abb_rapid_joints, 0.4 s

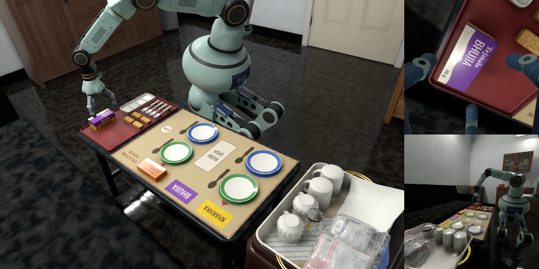R joints 120 73 67 17 48 -132, -359 -540 528, 0 -1 -100, 100 -1 0, 96, tips 0 -57 147, 48 28 146, -48 28 147. Torso joints 23. Base. Camera 798 -1058 1240, -56 56 -62, 75 66 -8
MoveAbsJ [120.2,73.0,66.7,16.7,48.1,-131.8], vmax, fine, tool0;
g_MoveTo 95.9;
Set_thumb [0.0,-56.5,146.9];
Set_index [48.4,27.8,146.4];
Set_middle [-47.9,28.0,146.9];
Set_torso [23.3];
Set_base [0.0,0.0,0.0];

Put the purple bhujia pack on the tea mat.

MoveAbsJ [119.6,75.3,65.5,16.3,47.0,-130.7], vmax, fine, tool0;
g_MoveTo 96.3;
Set_thumb [0.0,-57.0,146.9];
Set_index [49.0,28.7,146.4];
Set_middle [-48.5,28.8,146.4];
Set_base [0.0,0.1,0.0];
